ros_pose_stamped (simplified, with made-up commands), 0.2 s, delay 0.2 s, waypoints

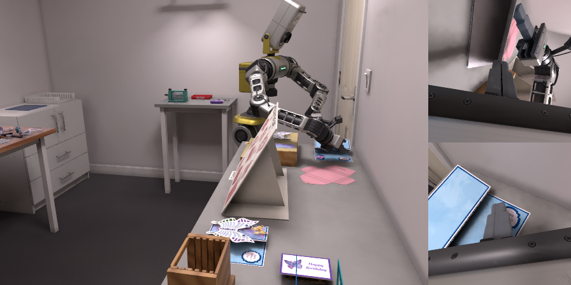R 527 -422 38, 44 69 -57, 84 -54 0, 0. L 407 -341 58, 38 -85 -37, 10 -36 93, 0. Base. Camera 757 -1913 488, -48 83 -28, 87 49 -2
right_pose: {position: {x: 0.5275, y: -0.4216, z: 0.0382}, orientation: {x: -0.779, y: -0.424, z: -0.406, w: 0.222}}
right_gripper: {position: 0.0000}
left_pose: {position: {x: 0.4072, y: -0.3414, z: 0.0575}, orientation: {x: 0.813, y: 0.151, z: 0.131, w: 0.547}}
left_gripper: {position: 0.0000}
base: {forward: 0.0000, left: 0.0000, turn_left: 0.000}

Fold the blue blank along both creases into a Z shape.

right_pose: {position: {x: 0.5162, y: -0.3882, z: 0.0619}, orientation: {x: -0.723, y: -0.513, z: -0.377, w: 0.268}}
left_pose: {position: {x: 0.4088, y: -0.3435, z: 0.0493}, orientation: {x: 0.813, y: 0.152, z: 0.131, w: 0.547}}
left_gripper: {position: 0.0004}
base: {forward: 0.0002, left: -0.0001, turn_left: 0.000}
